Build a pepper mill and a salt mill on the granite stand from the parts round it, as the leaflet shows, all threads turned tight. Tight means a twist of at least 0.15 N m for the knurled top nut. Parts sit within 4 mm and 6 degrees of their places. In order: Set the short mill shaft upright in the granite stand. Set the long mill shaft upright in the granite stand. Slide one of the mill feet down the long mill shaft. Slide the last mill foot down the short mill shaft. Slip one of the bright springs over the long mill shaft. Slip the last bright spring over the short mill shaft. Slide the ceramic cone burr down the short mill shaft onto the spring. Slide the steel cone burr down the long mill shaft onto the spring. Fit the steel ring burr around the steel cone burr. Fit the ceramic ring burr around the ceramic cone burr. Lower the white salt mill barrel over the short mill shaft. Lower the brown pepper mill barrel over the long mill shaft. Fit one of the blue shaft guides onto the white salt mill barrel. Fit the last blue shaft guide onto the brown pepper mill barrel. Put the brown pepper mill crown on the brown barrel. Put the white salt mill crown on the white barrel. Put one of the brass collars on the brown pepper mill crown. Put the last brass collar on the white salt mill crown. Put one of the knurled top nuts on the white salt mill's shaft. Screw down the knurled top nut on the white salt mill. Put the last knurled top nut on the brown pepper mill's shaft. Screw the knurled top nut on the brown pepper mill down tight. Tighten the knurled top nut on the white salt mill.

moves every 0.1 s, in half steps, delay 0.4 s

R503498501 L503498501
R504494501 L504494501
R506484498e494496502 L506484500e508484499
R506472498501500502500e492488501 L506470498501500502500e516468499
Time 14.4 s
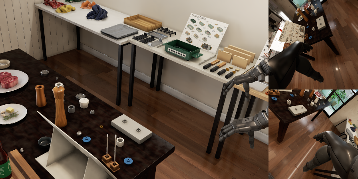C533 R640700560500600500411500545096t515488623i521606624m504606625r487607622l472604602e717680600 L614699471500600500589500455096t515512623i521394624m504394625r487393622l472396602e665680393

R506460500e496476499 L506460498e520452497
R506452500e499468496 L506454500e519444500
R504444501e497462492 L506444500e518438502
R504442501e499460490 L504440501e515438506
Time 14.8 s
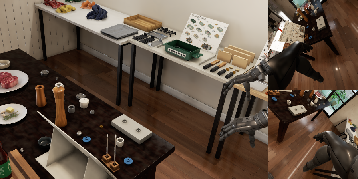C533 R641697560500600500411500545096t515488623i521606624m504606625r487607622l472604602e716679600 L615696471500600500589500455096t515512623i521394624m504394625r487393622l472396602e666677393

R503448501e502460493 L503446501e514444504
R501454502e502460493 L501454502e511446502
R501458502e502462495 L501456502e509448501
R501458502e502462495 L501458502e508450499
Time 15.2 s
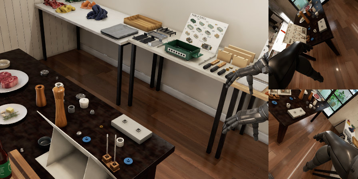C533 R642687559500600500411499545096t515488623i521606624m504606625r487607622l472604602e715672598 L615685471499600500589501455096t515512623i521394624m504394625r487393622l472396602e670665393

R503456501e502460495 L501456502e509450501
R501458502e502460495 L501458502e507450502
R501456502e502460495 L501456502e507450502
R501456502e502460495 L501454502e507450502
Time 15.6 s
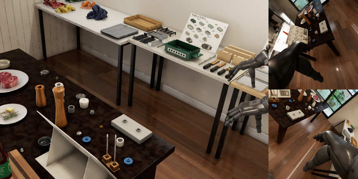C533 R641678559500600500411499545096t515488623i521606624m504606625r487607622l472604602e716664597 L615676471500600500589501455096t515512623i521394624m504394625r487393622l472396602e672654394

R501458502e503460497 L501456502e504452501
R501458502e501460497 L501456502e504452501
R501456502e501460497 L501458502e503452501
R501456502e499460496 L501454502e503452503
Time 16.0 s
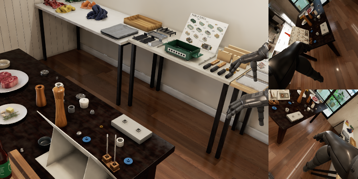C533 R641669559500600500411499545096t515488623i521606624m504606625r487607622l472604602e716656596 L615668471500600500589501455096t515512623i521394624m504394625r487393622l472396602e674644394

R499458503e499460498 L499456503e503452501
R499458503e499460498 L499456503e503452501
R501454502e499460498 L501454502e503452501
R501454502e497460499 L501454502e501454502
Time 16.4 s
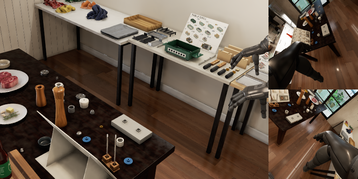C533 R641661559500600500411500545096t515488623i521606624m504606625r487607622l472604602e717649595 L615660471500600500589501455096t515512623i521394624m504394625r487393622l472396602e674636394

R501462502e496464501 L501462502e500456500
R501470502e498468505 L501470502e499458498
R501482504e498482505 L501482502e499472498
R501492504499500498500 Le498490501
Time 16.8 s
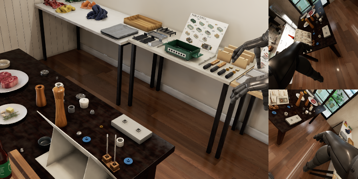C533 R641652560499600500411499545096t515488623i521606624m504606625r487607622l472604602e716641595 L615651471500600500589501455096t515512623i521394624m504394625r487393622l472396602e675626395

L503496501
R504496499 L504494501500500500500
hold
hold
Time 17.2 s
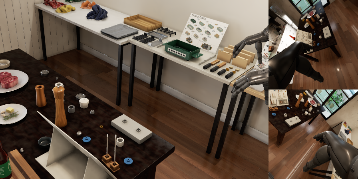C533 R640648560500600500411500545096t515488623i521606624m504606625r487607622l472604602e716635596 L614647471500600500589500455096t515512623i521394624m504394625r487393622l472396602e675618394

hold
R503498501498500501500
R501500497496500501500
R499506490492500501500
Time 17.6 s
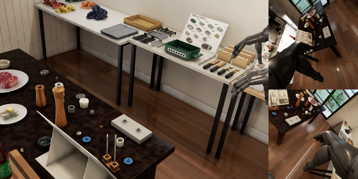C533 R641648560500600500411500545096t515488623i521606624m504606625r487607622l472604602e716635595 L614646471500600500589500455096t515512623i521394624m504394625r487393622l472396602e675619394

R496510482485500499500e499506503
R495514474477500500500e499506504
R494518466470502500500e500508506
R496522457465502497500e496512506
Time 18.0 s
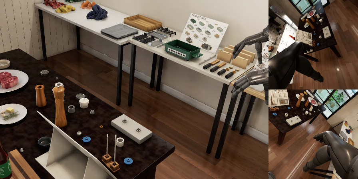C533 R640648559500600498411501545096t515488623i521606624m504606625r487607622l472604602e716635596 L614646471500600500589500455096t515512623i521394624m504394625r487393622l472396602e675619394

R495522449458504495500e494514506
R495520443451506494500e494516506
R497516436444510490500e494518508
R498514429436512486500e495522510
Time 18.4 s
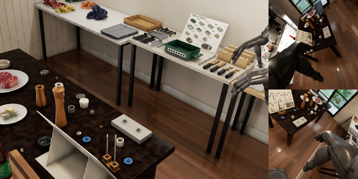C533 R639652551501598478411511545096t515488623i521606624m504606625r487607622l472604602e715637596 L614646471500600500589500455096t515512623i521394624m504394625r487393622l472396602e675619394

R500504426430516482500e495522510
R500496428426520477500e495524510
R499486430420524471500e496526512
R496476434415528462500e496528512
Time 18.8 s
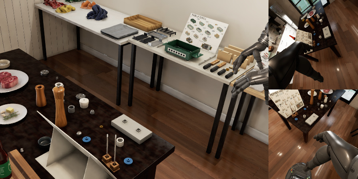C533 R638656536505582443415534542096t515488623i521606624m504606625r487607622l472604602e713641598 L614646471500600500589500455096t515512623i521394624m504394625r487393622l472396602e675618394

R493462443410530455500e496528512
R487450458408532449500e498528513
R482440472406536442500e500526513
R476434491406536435500e505524513
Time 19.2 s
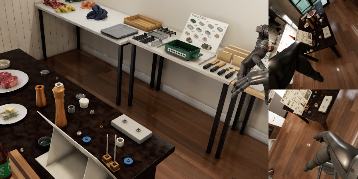C533 R637653522506546412429564529096t515488623i521606624m504606625r487607622l472604602e713644599 L614646471500600500589500455096t515512623i521394624m504394625r487393622l472396602e675619394

R472426510404536432500e507522514
R468422530406534431500e513510514
R466420548403532428500e520504516
R467422564405530429500e527498516
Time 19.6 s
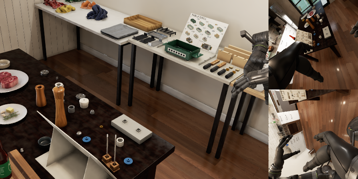C533 R633640513488485402462592490096t515488623i521606624m504606625r487607622l472604602e712650602 L614646471500600500589500455096t515512623i521394624m504394625r487393622l472396602e675618394

R472424578406528431500e531494517
R480430588409528432500e540488518
R487436596407526433500e545484518
R496448599408522437500e546484516
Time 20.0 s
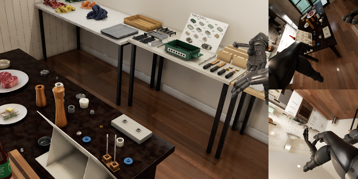C533 R623622523443442441501571429096t515488623i521606624m504606625r487607622l472604602e716652605 L614646471500600500589500455096t515512623i521394624m504394625r487393622l472396602e675618394

R501462599408520437500
R508480595411518438500
R517492585409518439500
R524508581408516437500e551488512
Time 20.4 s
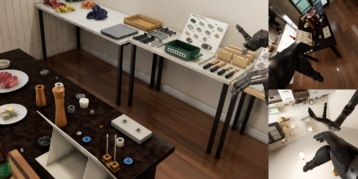C533 R618609544411456490506510401096t515488623i521606624m504606625r487607622l472604602e725649609 L614646471500600500589500455096t515512623i521394624m504394625r487393622l472396602e675618394

R531522570409514439500e549492513
R537534559411514440500
R544542548415514438500
R551552542414516437500e549494506
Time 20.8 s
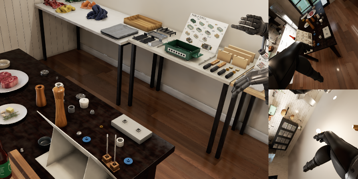C533 R619610563401502516485450415096t515488623i521606624m504606625r487607622l472604602e735645611 L614646471500600500589500455096t515512623i521394624m504394625r487393622l472396602e675619394

R557558537419520437500e548494504
R562560533426522439500e542500505
R562558533437524441500
R561556534447524444500
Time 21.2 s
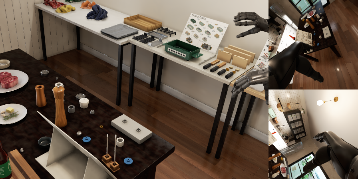C533 R628621573415553508449424459096t515488623i521606624m504606625r487607622l472604602e745644613 L614646471500600500589500455096t515512623i521394624m504394625r487393622l472396602e675618394

R554550534460524451500
R550544534468524456500
R545540533475524460500e508506504
R543534534479522465500e504510505
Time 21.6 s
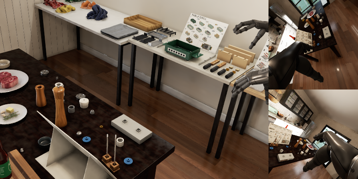C533 R642634579443581488418443502096t515488623i521606624m504606625r487607622l472604602e752645614 L615646471500600500589500455096t515512623i521394624m504394625r487393622l472396602e675619394

R542530534484520467500e503508503
R538526531488520470500e503506503
R534522526491518474500e501504502
R529518524492514477500e501504502
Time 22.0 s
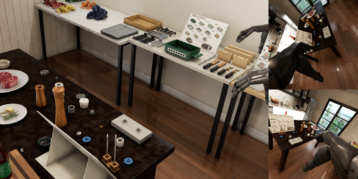C533 R651642585463590479408468524096t515488623i521606624m504606625r487607622l472604602e755646615 L615646471500600500589500455096t515512623i521394624m504394625r487393622l472396602e675619394

R526516519493512481500e503504501
R522510516495510485500e503502501
R517508511496508489500e503502501
R511506507497506492500e500502500
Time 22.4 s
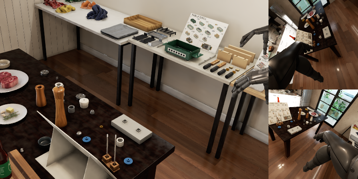C533 R660648591479594474408490539096t515488623i521606624m504606625r487607622l472604602e756648616 L615646472500600500589500455096t515512623i521394624m504394625r487393622l472396602e675619394

R508502504
hold
hold
hold
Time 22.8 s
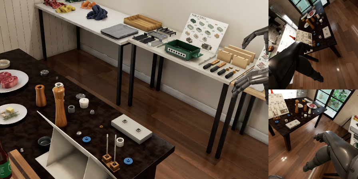C533 R664651594485595472411499545096t515488623i521606624m504606625r487607622l472604602e756648616 L615646471500600500589500455096t515512623i521394624m504394625r487393622l472396602e675619394

hold
hold
R499498498
hold
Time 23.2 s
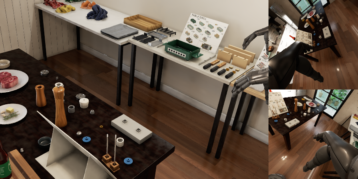C533 R664651594486595472411500545096t515488623i521606624m504606625r487607622l472604602e756649616 L615646471500600500589500455096t515512623i521394624m504394625r487393622l472396602e675619394

hold
hold
B502500502
B508499508
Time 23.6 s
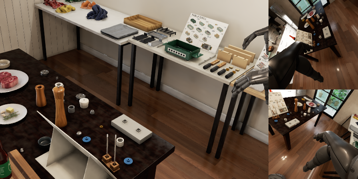C533 R664651594486595472411500545096t515488623i521606624m504606625r487607622l472604602e756648616 L615646471500600500589500455096t515512623i521394624m504394625r487393622l472396602e675619394

B517497516
B527496524
R488504508499500498500 B535495530
B542495537
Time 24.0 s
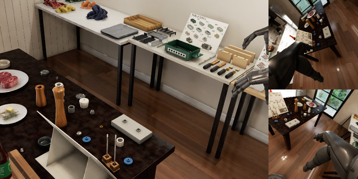C533 R663650594486595472410499544096t515488623i521606624m504606625r487607622l472604602e754648617 L615646471499600500590501456096t515512623i521394624m504394625r487393622l472396602e675619395

B548494543
B554494548
B558494552
R499498496 B562494556
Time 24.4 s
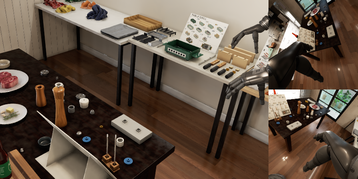C533 R642651596489595471407500536096t515488623i521606624m504606625r487607622l472604602e731648626 L604646469500600500593500464096t515512623i521394624m504394625r487393622l472396602e671619398

B563494557
B566493559
B564493558
B562493556
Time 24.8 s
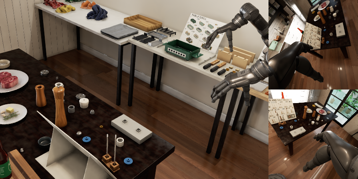C533 R607650593493595470402500522096t515488623i521606624m504606625r487607622l472604602e690648636 L589646462499600500598501478096t515512623i521394624m504394625r487393622l472396602e665619402

B560494554
B555494550
L507498495500500500500 B551494546
B544495540
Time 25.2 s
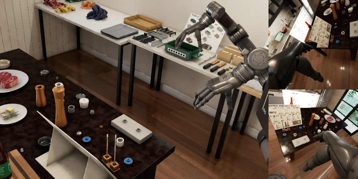C533 R567651584499595469400500505096t515488623i521606624m504606625r487607622l472604602e642648640 L571646452500600500600500495096t515512623i521394624m504394625r487393622l472396602e657619405

B537496533
B528496525
B521497518
B511498510
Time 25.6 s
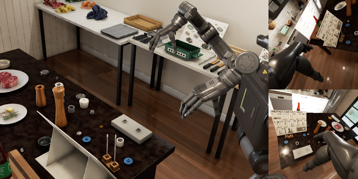C533 R537651571503595469400500492096t515488623i521606624m504606625r487607622l472604602e604648638 L559646441500600500600500508096t515512623i521394624m504394625r487393622l472396602e651619407

hold
hold
hold
hold
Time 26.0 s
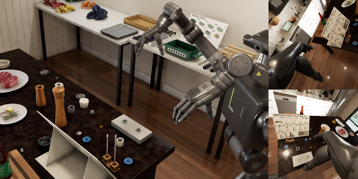C533 R525651565505595469401500486096t515488623i521606624m504606625r487607622l472604602e588648636 L554646436500600500599500514096t515512623i521394624m504394625r487393622l472396602e648619407

hold
hold
hold
hold
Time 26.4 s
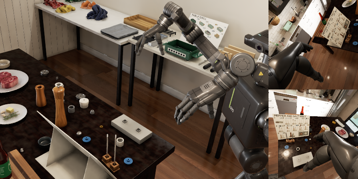C533 R526650565504595469401500486096t515488623i521606624m504606625r487607622l472604602e588648636 L556646436500600500599500514096t515512623i521394624m504394625r487393622l472396602e648619407

hold
hold
Rr500499500
Ri501500500m501500500r500482501l500494503
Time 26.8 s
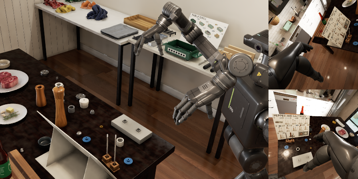C533 R525651565505595469401500486096t515488623i521606624m504606625r487607622l472604602e588648635 L554646436500600500599500514096t515512623i521394624m504394625r487393622l472396602e648619408

Ri502500500r501452490l503467507
Ri502500500m502500500r502438461l507441489
Rr502458450l507444460
Rr501484463l502472455
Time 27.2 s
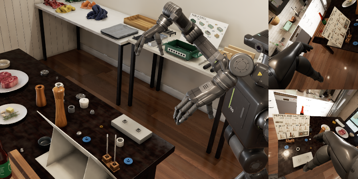C533 R525651565504595469401500486096t515488623i521606624m504606625r487601622l472603603e588648636 L555646436500600500599500514096t515512623i521394624m504394625r487393622l472396602e648619408

Rr501498482l500496471
Rl500502490
Rt500502501i500495501m500498500r500500495l501500496
R497506497t500507501i500489501m500492500
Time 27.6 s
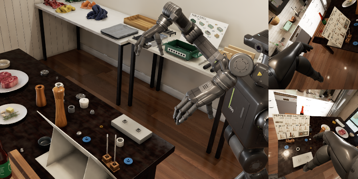C533 R525651565504595469401500486096t515488623i523606624m506606625r490541574l478537571e588648636 L555646436500600500599500514096t515512623i521394624m504394625r487393622l472396602e648619408

R493514492t500511501i501486501m500488500
R485532482t500512501i501488500m500488500
R478546474t500512500i500489500m500488500
R469566464t500512500i500489500m500488500
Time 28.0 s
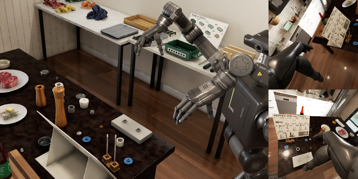C533 R525651565504595469401500486096t515489623i523602625m506605625r490540567l479539560e588648636 L555646436500600500599500514096t515512623i521394624m504394625r487393622l472396602e648619408

R460580457t500512500i500489500m500488500
R456592452t500512500i500488500m500488500e471518485
R455594450t500511500i500488500m500488500
R456592452t500509500i500487500m500488500
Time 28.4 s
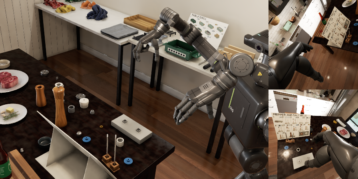C533 R521660560504595469401500486064t515506624i524583626m506587625r490540566l479539560e585651635 L555646436500600500599500514096t515512623i521394624m504394625r487393622l472396602e648619408

R457594449t500509500i500494500m500488500
R457592449t500510500i500495500m500495500
R456592452t500499500m500499500e460522463
R456592452t500507498i499494498m500496498r500501499l500500499e461522461
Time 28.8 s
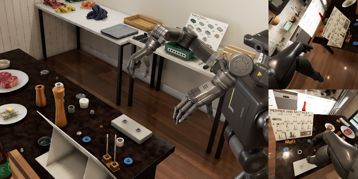C533 R513677552505595469401500486038t515519625i524570626m506573625r490540566l479539560e581654632 L555646436500600500599500514096t515512623i521394624m504394625r487393622l472396602e648618408

R456594452501502502500t500502500i500499500m500498500r500501500l500501500e460526457
R456594452t500505499i500499499m500498499l500500499e458532453
R456594452t501512497i499496499m500496499r500500498l500500498
R456592452t500500501i500502500m500500501r500499500l501500500
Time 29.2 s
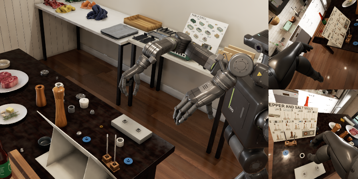C533 R503698540505595469401501486023t515526624i524562625m506565625r490540566l479539560e570660623 L555646436500600500599500514096t515512623i521394624m504394625r487393622l472396602e648619408

R455594450t500501500i500501500m500500501
R456592452t499495502i501504501m500502501r500500501l500500501
R456592454e469542435
R456590454
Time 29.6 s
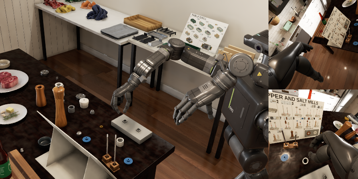C533 R495715531505595470401500486010t516535623i523559624m506561624r490540565l478539558e564665616 L555646436500600500599500514096t515512623i521394624m504394625r487393622l472396602e648619408

R457588456
R466576463
R474564473499502503500
R485544486
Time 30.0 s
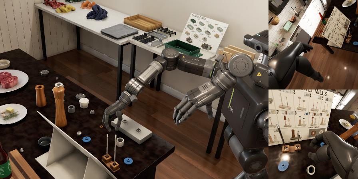C533 R484737520505595470401501486018t515530625i524563625m506563625r490540566l478539559e555677599 L554646436500600500599500514096t515512623i521394624m504394625r487393622l472396602e648618408

R495528498
R499512503
hold
hold
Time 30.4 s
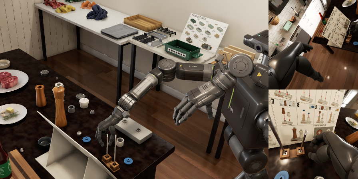C533 R479751514504595469401500486018t515530625i524563625m506563625r490540566l478539559e553686589 L554646436500600500599500514096t515512623i521394624m504394625r487393622l472396602e648619407

hold
hold
hold
R503496503
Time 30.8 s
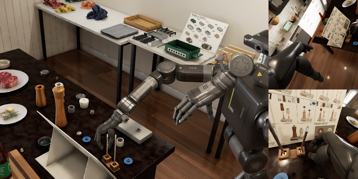C533 R478753514504595469401500487018t515530625i524563625m506563625r490540566l478539559e553687588 L555646436500600500599500514096t515512623i521394624m504394625r487393622l472396602e648619407

hold
hold
hold
R506496498
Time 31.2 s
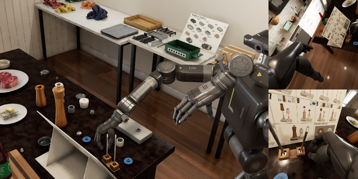C533 R478753514504595469401500487018t515530625i524563625m506563625r490540566l478539559e553687589 L554646436500600500599500514096t515512623i521394624m504394625r487393622l472396602e648619407

R510496492
R514496480499502498500e499494490
R516496473e496492482
R513496470
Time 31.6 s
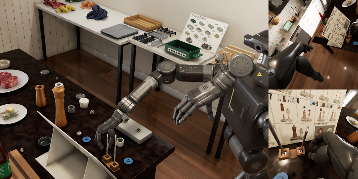C533 R479753514504595469401500487018t515530625i524563625m506563625r490540566l478539559e553687589 L554646436500600500599500514096t515512623i521394624m504394625r487393622l472396602e648619407

R507496472
R505498477
R505498483
hold
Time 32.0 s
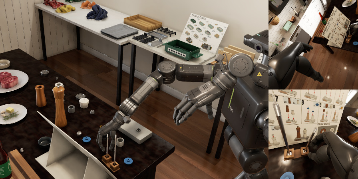C533 R481752509504595469401500488018t515530625i524563625m506563625r490540566l478539559e552686586 L555646436500600500599500514096t515512623i521394624m504394625r487393622l472396602e648619407

hold
hold
hold
Rt500505500i500498500m500497500
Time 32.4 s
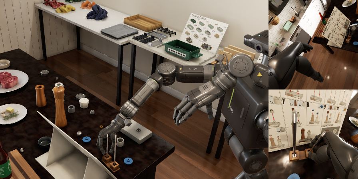C533 R482752505504595469401501488018t515530625i524563625m506563625r490540566l478539559e552686583 L554646436500600500599500514096t515512623i521394624m504394625r487393622l472396602e648619408

Rt500507500i500495500m500495500
Rt500507500m500495500
Rt500506500i500495500m500495500
Rt500506500i500495500m500495500
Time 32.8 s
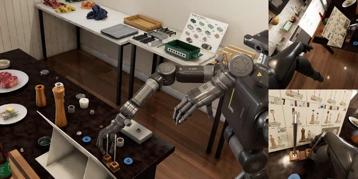C533 R482752505504595469401500488018t515531625i524563625m506563625r490540566l478539559e552686583 L555646436500600500599500514096t515512623i521394624m504394625r487393622l472396602e648619408

Rt500505500i500495500m500495500
Ri500495500m500495500
R501492502t500503498i499499499m500499499
R501484502t500504498r500500499l501500499
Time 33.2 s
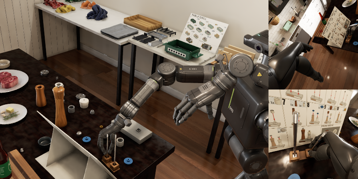C533 R482752505504595469401500488003t515539625i524558625m506557626r490540566l478539559e552687583 L555646436500600500599500514096t515512623i521394624m504394625r487393622l472396602e648619407

R501474502r500501498l501500498
R503466501i500499500m500499499r500500497
R504458505
R505456513
